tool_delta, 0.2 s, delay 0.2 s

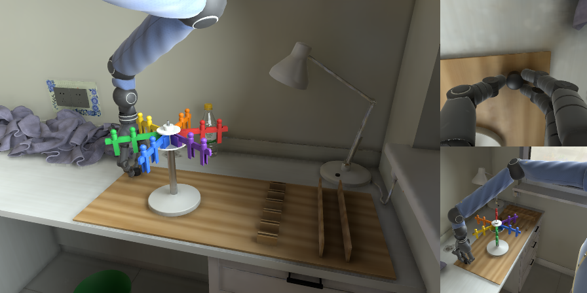R -309 525 978, 0 100 0, 39 0 92, 25, tips 0 -25 177, 15 23 178, -15 22 179. Base. Camera 558, -1 41 91, 100 1 0

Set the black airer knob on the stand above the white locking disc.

R500500500500500500483t500509497i500493498m500493498 B500500500
